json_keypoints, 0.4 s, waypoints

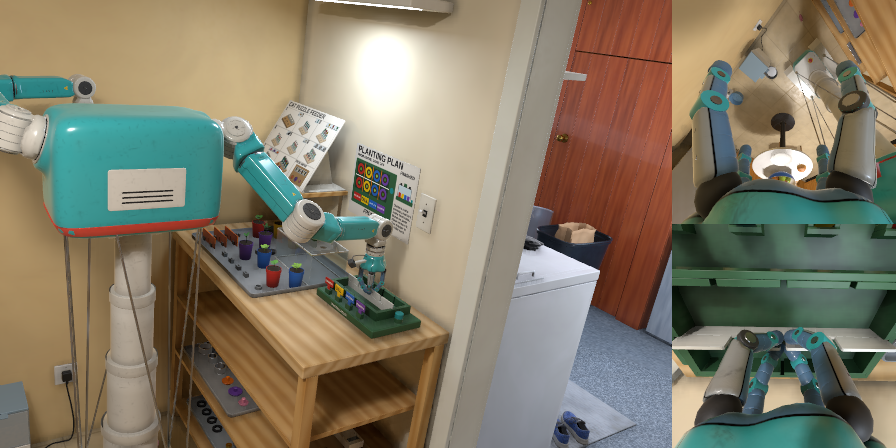R -194 -690 66, 0 -2 -100, 74 -68 2, 6, tips 0 -10 122, 10 0 123, 0 9 123, -9 0 123. L 415 51 365, 0 0 -100, 0 -100 0, 126, tips 0 73 123, 73 0 123, 0 -73 123, -73 0 123. Base. Camera -1573 418 872, 78 -54 -32, -53 -84 12
{"right": {"points": [-194.6, -687.7, 185.9, -203.7, -681.7, 65.7, -184.9, -699.0, 66.1], "thumb": [0.0, -10.0, 122.3], "index": [9.6, 0.0, 123.3], "middle": [0.0, 8.9, 122.6], "ring": [-8.5, 0.0, 123.4]}, "left": {"points": [415.0, 51.5, 485.5, 414.7, -21.7, 365.6, 414.6, 124.4, 365.4], "thumb": [0.0, 72.7, 123.1], "index": [72.8, 0.0, 123.1], "middle": [0.0, -72.8, 123.1], "ring": [-72.8, 0.0, 123.1]}, "base": [0.0, 0.0, 0.000]}

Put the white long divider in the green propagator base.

{"right": {"points": [-194.5, -687.9, 185.3, -211.5, -674.4, 65.0, -176.8, -706.4, 65.7], "thumb": [0.0, -24.4, 123.0], "index": [23.9, 0.0, 122.8], "middle": [0.0, 23.3, 122.4], "ring": [-23.8, 0.0, 123.0]}, "left": {"points": [414.7, 51.1, 485.4, 414.7, -22.0, 365.5, 414.5, 124.1, 365.4]}, "base": [0.6, 0.0, -0.001]}
